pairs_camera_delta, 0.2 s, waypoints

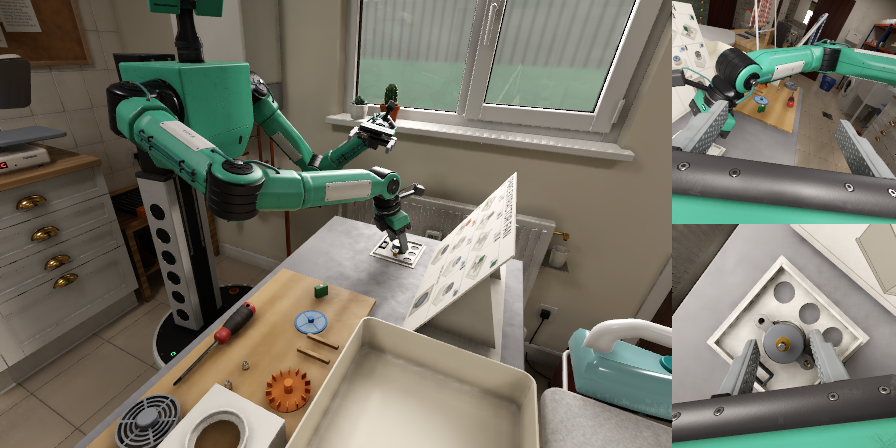R 180 53 960, 31 75 58, 40 45 -80, 52. L 100 -245 1013, -33 50 -80, -93 -34 17, 110. Base. Camera 525, 3 -88 -47

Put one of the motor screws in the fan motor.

R: position x=-4 y=-22 z=-19 rotation rx=+0.1 ry=+0.1 rz=+0.0 | L: position x=+0 y=+0 z=+0 rotation rx=+0.0 ry=+0.0 rz=-0.1 | base forward=+0 left=+0 turn_left=+0.0
